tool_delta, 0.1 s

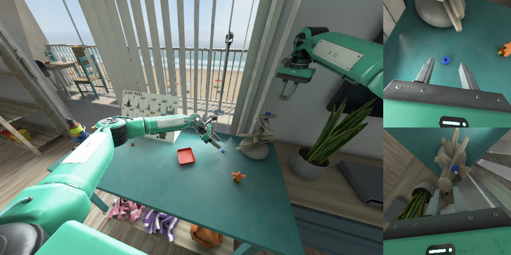R 411 241 535, 0 100 -2, -60 1 80, 24. L 153 531 537, 71 70 -13, -17 -1 -99, 52. Base. Head 17 36. Camera 599, 0 61 79, 100 1 0

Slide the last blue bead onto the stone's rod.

R487497514499499503476 L500500500
